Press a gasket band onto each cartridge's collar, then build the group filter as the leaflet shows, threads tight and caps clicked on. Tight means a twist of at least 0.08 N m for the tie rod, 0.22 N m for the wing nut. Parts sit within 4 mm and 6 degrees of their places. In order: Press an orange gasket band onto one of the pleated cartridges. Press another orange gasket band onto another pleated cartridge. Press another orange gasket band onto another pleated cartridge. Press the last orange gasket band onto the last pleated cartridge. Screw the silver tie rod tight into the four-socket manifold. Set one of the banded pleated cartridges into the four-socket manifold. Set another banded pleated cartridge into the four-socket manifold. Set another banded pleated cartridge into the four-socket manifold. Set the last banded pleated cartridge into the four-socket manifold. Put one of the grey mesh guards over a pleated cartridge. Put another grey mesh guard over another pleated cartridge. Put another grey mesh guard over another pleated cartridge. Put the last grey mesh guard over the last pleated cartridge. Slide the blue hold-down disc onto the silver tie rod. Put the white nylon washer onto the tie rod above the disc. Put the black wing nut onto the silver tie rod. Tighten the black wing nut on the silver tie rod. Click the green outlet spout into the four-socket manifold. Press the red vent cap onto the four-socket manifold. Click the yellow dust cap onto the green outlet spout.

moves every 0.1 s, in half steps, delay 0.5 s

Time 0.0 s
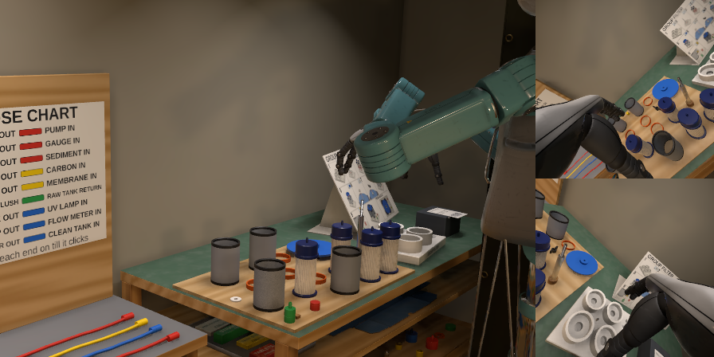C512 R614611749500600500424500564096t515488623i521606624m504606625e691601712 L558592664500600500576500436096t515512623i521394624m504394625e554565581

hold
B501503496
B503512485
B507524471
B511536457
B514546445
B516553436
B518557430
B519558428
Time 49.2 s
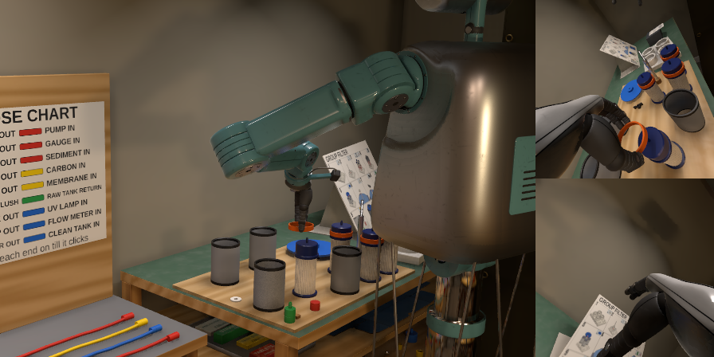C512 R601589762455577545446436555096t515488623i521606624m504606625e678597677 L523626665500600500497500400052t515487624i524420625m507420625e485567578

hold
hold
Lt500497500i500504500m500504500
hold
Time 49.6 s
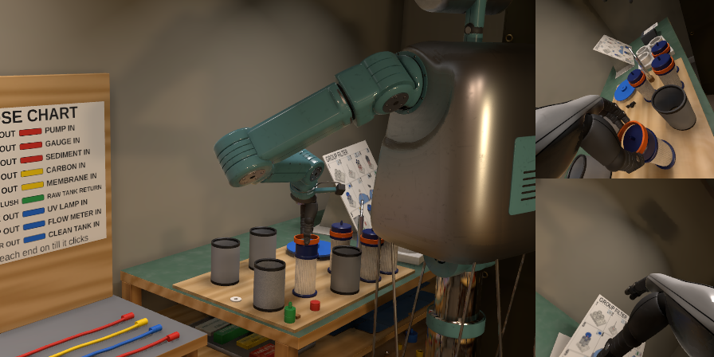C512 R600589762455577545446436555096t515488623i521606624m504606625e678597677 L525633664500600500496500400054t515488624i524419625m507418625e486569579

Lm500503500
hold
hold
L502500500504500509500
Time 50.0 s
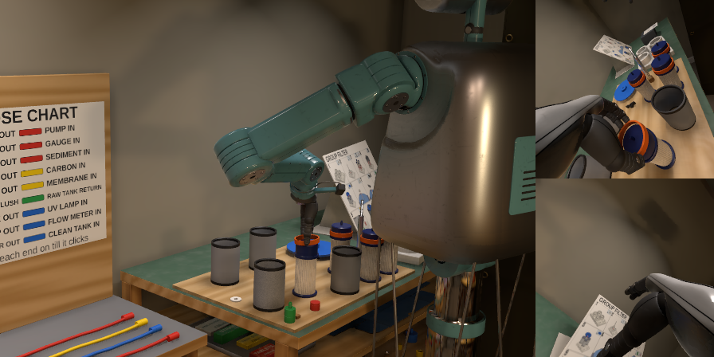C512 R600589762455577545446436555096t515488623i521606624m504606625e678597677 L525633664500600500495500400057t515489624i524417625m507417625e486569579

L504500501508500517500
L506502501507500513500
L502506500
L500510500
L500512500
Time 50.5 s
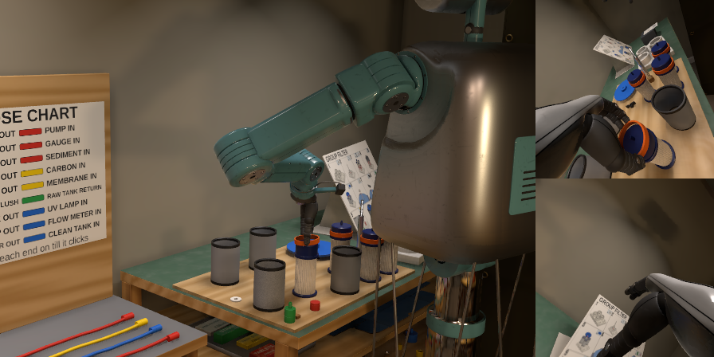C512 R600589762455577545446436555096t515488623i521606624m504606625e678597677 L525633664500600500495500400058t515491624i524418626m507418626e486569579

L500508500
L500504500
hold
hold
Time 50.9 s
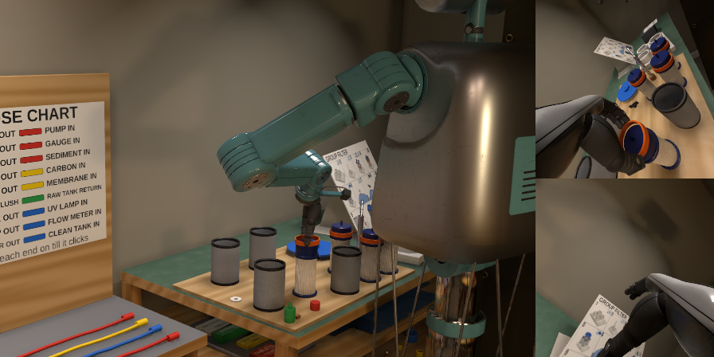C512 R601589762455577545446436555096t515488623i521606624m504606625e678597677 L526633664492600504495503400058t515491624i524418626m507418626e488572579

hold
L500508500499500504500t501491500i499504500m500503500
L500516502500500508500t502488499i499506499m500505499
L502520502
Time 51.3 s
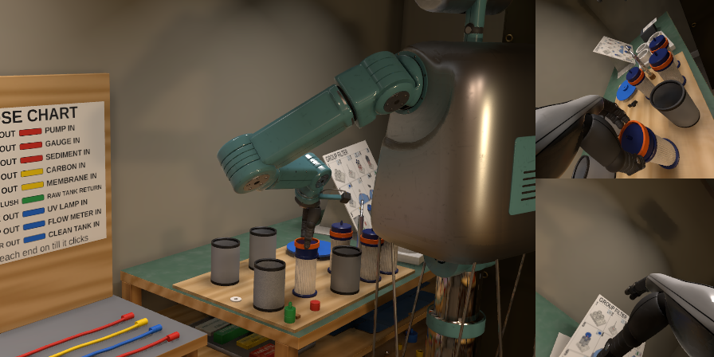C512 R600589762455577545446436555096t515488623i521606624m504606625e678597677 L526635664492600504495503400058t515491624i524418626m507418626e488572579

L500520500t501484499i499508500m500507499
L500514500t502471495i499514498m499513497
L500508500t503457489i498522497m499520495
L500504500t504454486i498525495m499522493
L500504500
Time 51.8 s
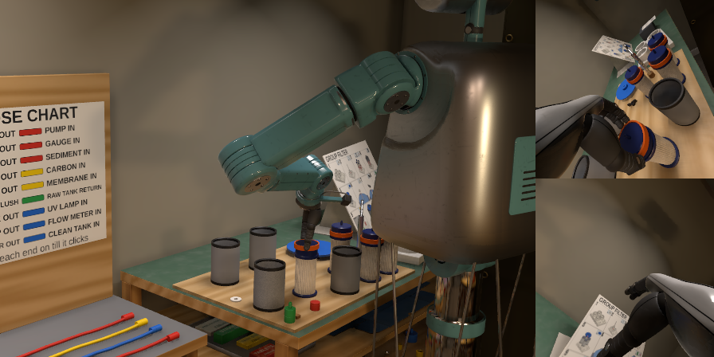C512 R600589762455577545446436555096t515488623i521606624m504606625e678597677 L526636664489599503495503400057t515490624i524418626m507418626e489574579

L500510500m500521494
L500516500
L500520498
L500524498
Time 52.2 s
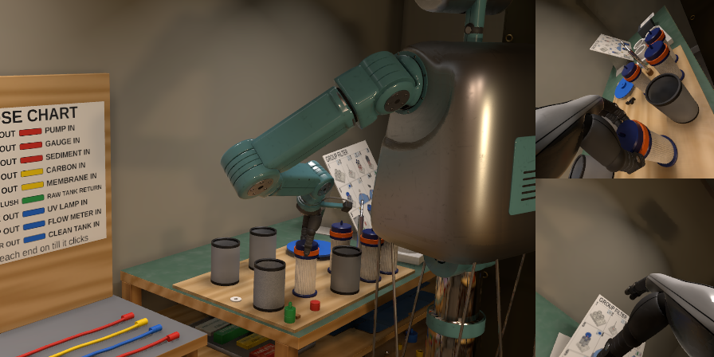C512 R600589762455577545446436555096t515488623i521606624m504606625e678597677 L526639664488599504495503400055t515489624i524419625m506419625e490575579

L500530498t504456487i498523496
L500532498
L499532496
L499534496
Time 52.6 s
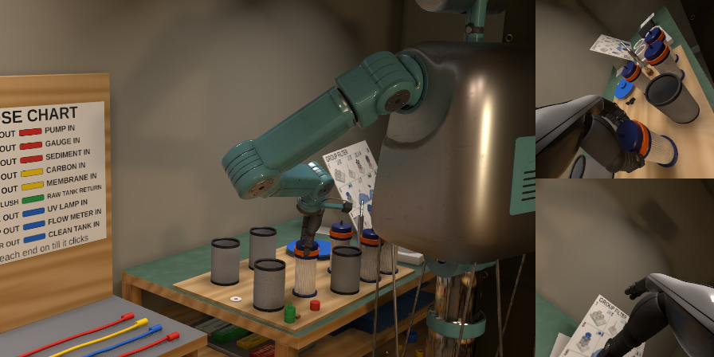C512 R601589762455577546446436555096t515488623i521606624m504606625e678597677 L526640665488599504495504400054t515489624i524419625m506420625e490575579

hold
hold
hold
hold
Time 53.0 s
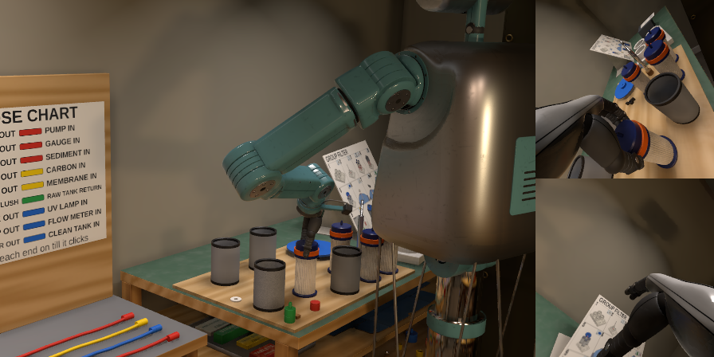C512 R601589761455577546446436555096t515488623i521606624m504606625e678597677 L526641665488599505495504400054t513490624i524421625m506421624e491576579

Ri501500500
Ri502500500m501500500
Rm502500500
Ri502500500m502500500
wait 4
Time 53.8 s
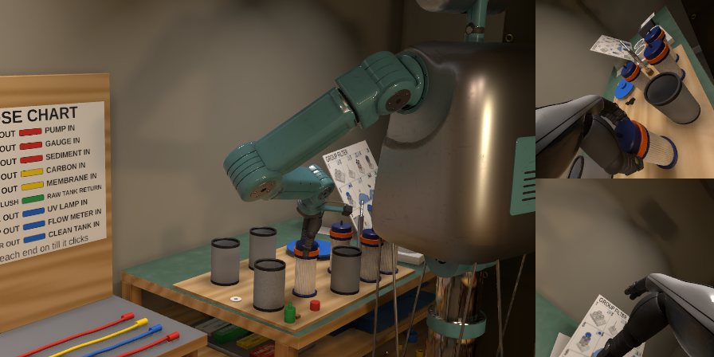C512 R601589761455577546446436555096t515488623i523605624m505606625e678597677 L526641665488599505495505400054t512491624i525421625m506421624e491576579

R493504497498500498500t500505501i500492501m500494500 L499514494
R486508491495500495500t500510501i500486501m500489500 L499502494t505465493i498515497m500514497
R478512482492500493500t500511501i500486501m500488500 L499500496t501488499i499506499m500505499
R474514473490502492500t500513500i500489500m500488500 L499500496t499501500i499500500m500501500
R470518466489502488500t500512500i500489500m500488500 Lt499502500i500499500m500499500
R465520463487500487500t500512500i500490500m500488500 Lt499502500i500499500m500499500
R463522461487500487500t500513500i500489500m500488500 Lt500501500i500498500m500498500
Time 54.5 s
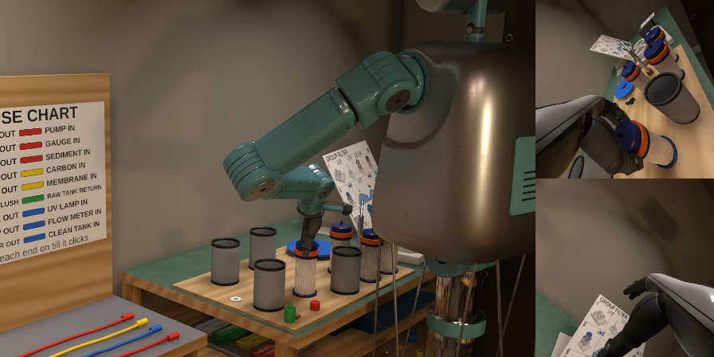C512 R600590761455577545446437555096t515491624i524600625m506603625e678597677 L526641665488599505495504400054t512490624i525421625m506421624e491576579

R463522461487500487500t500511500i500488500m500488500 Lt500504499i500495500m500495500
R463522461487502487500t500510500i500493500m500488500 Lt502506500i500490500m500489501
R463520461485502487500t500509500i500494500m500495500 Lt502504500i500492500m500491501
R463520463485500487500t500503500m500495500 Lt502501501m500495501
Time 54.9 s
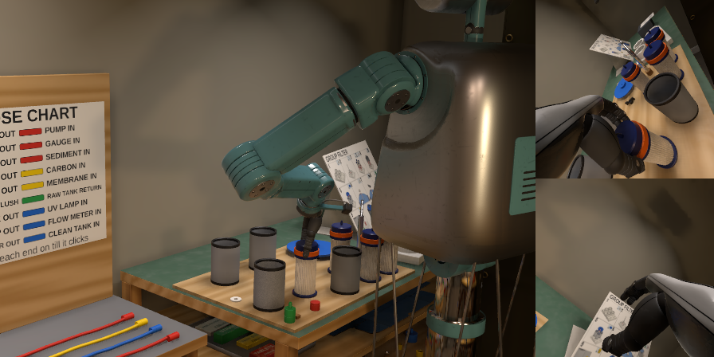C512 R595593755462584539442445560064t515506624i524584626m506587625e673599676 L526640664488599504495503400059t512494624i524419625m506419624e491576579

R463522463487500487500t500503500 L500496500i499499500
R463524463487502487500i500497499 L500476500
R463522461485502487500t501510498i499494498m500495498 L496452499500498500500t501499500
R463522461485500487500t500501500i500500499m501500500 L481432496500490498500e478466495
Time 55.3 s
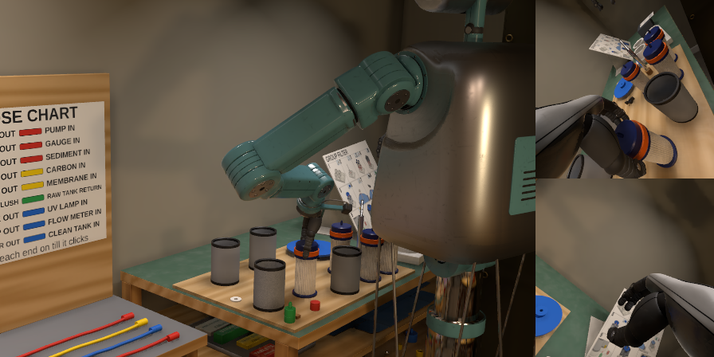C512 R588597748469589532438455565040t515518624i524573626m506574625e665601676 L526641664488599504495503400068t512497624i525414625m506414624e490576579

R463522461487500487500i500502500m500501500e466498505 L461424490499482494500e472454484
R463522461487500487500i500503501e475494516 L435432484501478494500e472446467
R463522463487500487500i500501501e481490525 L415446478501476494500
R468528466487502488500e483490524 L405452476499476494500
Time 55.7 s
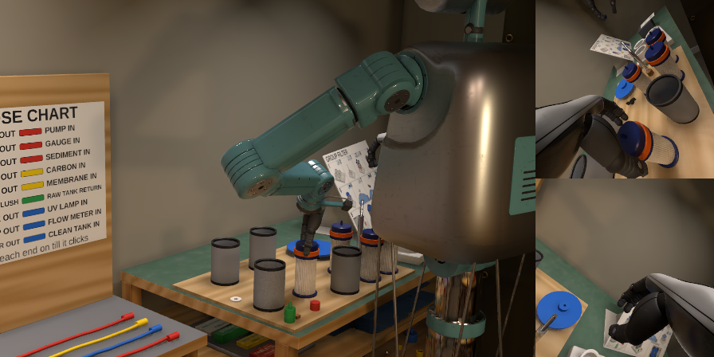C512 R580603738479595522435470570031t515523624i524569625m506569625e657602676 L526637664488599504495503400074t514498624i524409625m506409625e490575579

R474532473487502488500e480494513 L403454476499476494500
R480536482488500490500e482496504 L402454474499476494500
R485536489490500492500e491494506 L402454474501476494500
R492532493492500493500e498496509 L402454474501476494500
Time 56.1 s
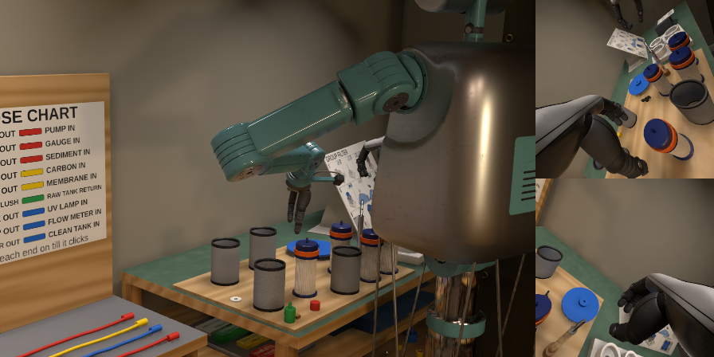C512 R572607730489599512433483572030t515524624i524569625m506569625e650602677 L516623662491600502508503400073t515497624i524409625m506409625e485566575

R498524498493500495500 L409458475499476494500
R500514500495500497500 L426466481499482494500
L448476487499486496500
L472486492
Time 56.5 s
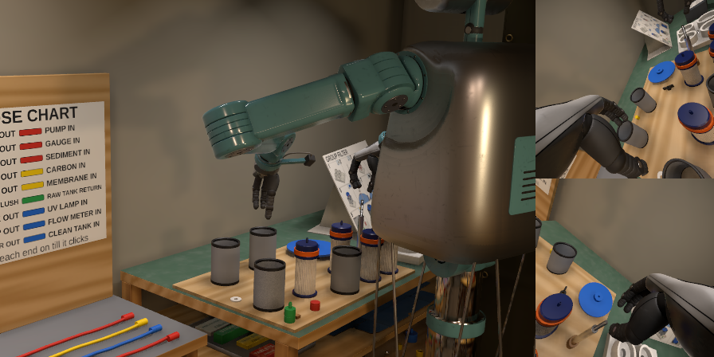C512 R567614724497600504432495574030t515524624i524569625m506570625e646600680 L495613656495600501526502403073t515497624i524409625m506409625e481554565

hold
L498500500
hold
hold
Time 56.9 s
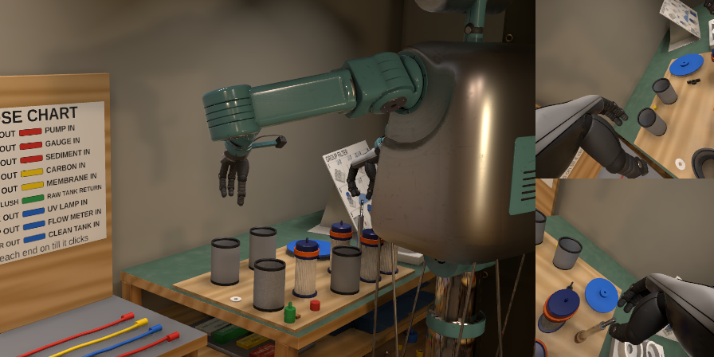C512 R567618724500600500433500574030t515524624i524569625m506570625e645600681 L480606652499600500539500408073t515497624i524409625m506409625e481546558

hold
R502520500
R502540498
R503558497
R502564500
R502560500
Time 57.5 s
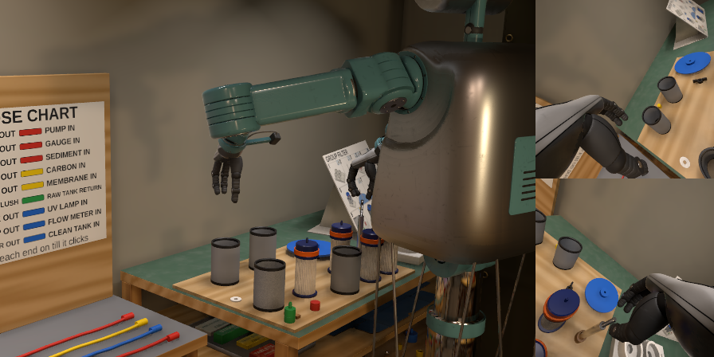C512 R567619724500600500433500574030t515524624i524569625m506570625e645600681 L476604651500600500542500409073t515497624i524409625m506409625e481544557

R500546500
R500526500
R500510500
hold
